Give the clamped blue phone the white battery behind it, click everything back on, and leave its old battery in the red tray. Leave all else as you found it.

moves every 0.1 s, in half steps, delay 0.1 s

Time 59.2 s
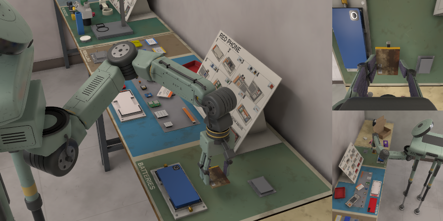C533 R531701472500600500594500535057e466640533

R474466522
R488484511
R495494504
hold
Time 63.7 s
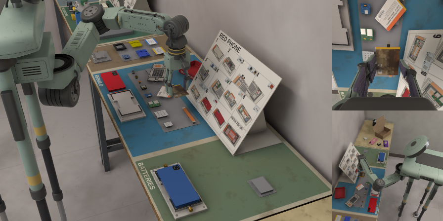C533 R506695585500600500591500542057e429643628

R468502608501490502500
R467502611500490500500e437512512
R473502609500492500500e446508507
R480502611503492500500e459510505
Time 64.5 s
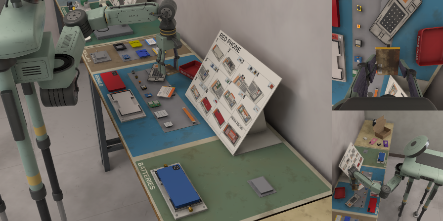C533 R500697631500600500584501554057e410649633

R581518572502492499500e581512492
R591518560504492499500e597512486
R598518549503492500500e609512477
R594518540503494498500e601514473
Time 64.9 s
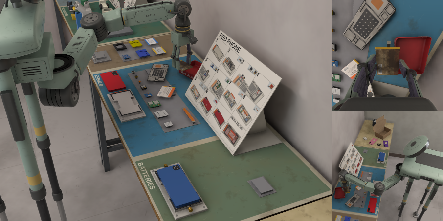C533 R516700646499600499580501559057e426652632

R580516531503496498500e587514470
R555510521503496498500e562508477
R532504509
hold
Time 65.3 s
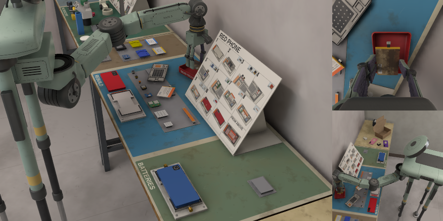C533 R530703652499600500578501562057e444655626

hold
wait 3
R502500499
R503498498
hold
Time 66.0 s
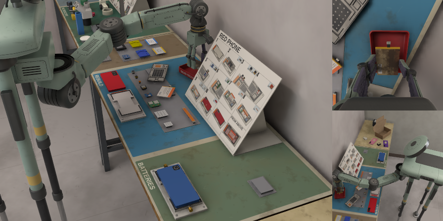C533 R530703652500600500578500562057e445655625

hold
hold
R499516508
R496532515500502500500
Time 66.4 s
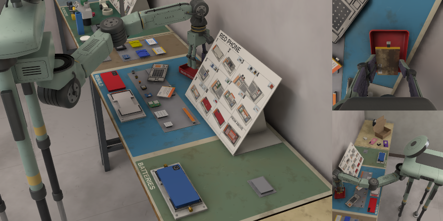C533 R531703652500600500578500562057e445655625

R498548514
R499548506
R498538501
R498526501
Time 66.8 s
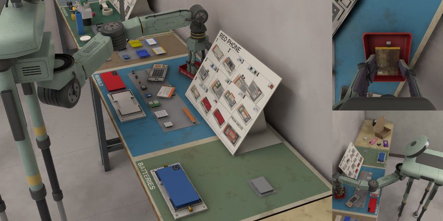C533 R530712654500600500579500562057e445659626

R500512500
hold
hold
R500502500500500500510
R500502500500500500506
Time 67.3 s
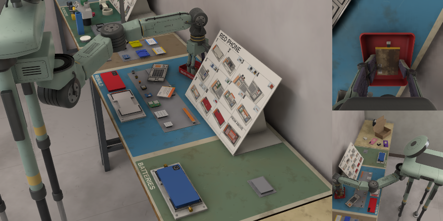C533 R530715654500600500579500562057e444661627

hold
hold
R500496500
R500480500
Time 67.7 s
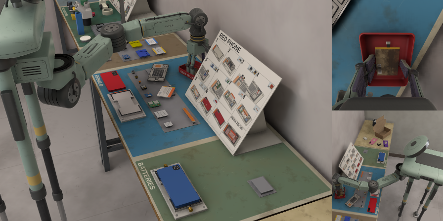C533 R530715654500600500579500562063e444661627

R500460500e504476495
R500440500e506464491
R494432499e504462492
R476432495e481464501
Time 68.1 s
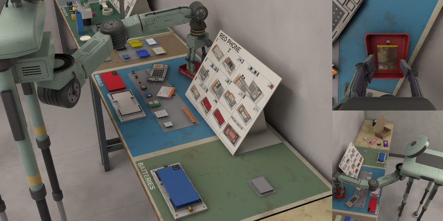C533 R530706654500600500579500562063e445657626

R457440492500500500527
R452452493
R461470494
R479486495
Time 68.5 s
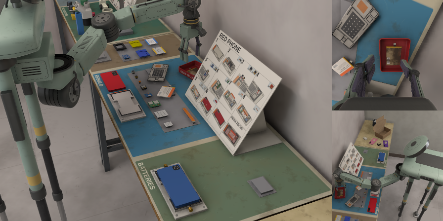C533 R522694653500600501579499562069e438651627

hold
hold
R500502500
hold
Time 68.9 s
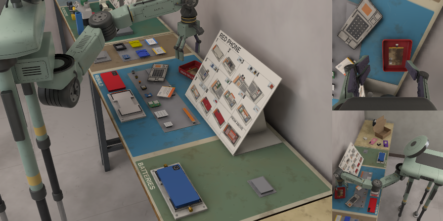C533 R521693652500600500579500562090e435650628

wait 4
R498500501
hold
hold
hold
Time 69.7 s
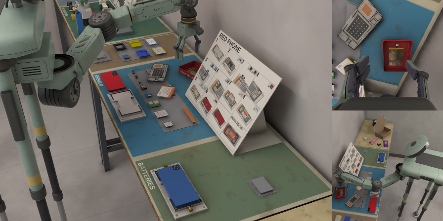C533 R520693653500600500579500562090e435650628

hold
hold
hold
hold
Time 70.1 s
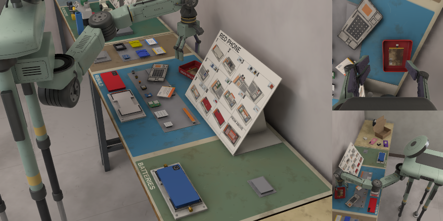C533 R520693653500600500579500562090e435650628

hold
hold
hold
hold
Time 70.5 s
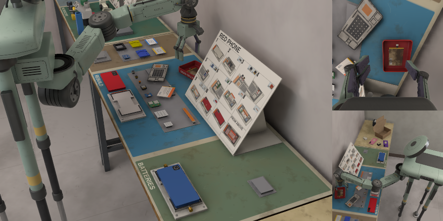C533 R520693653500600500579500562090e435650628

done
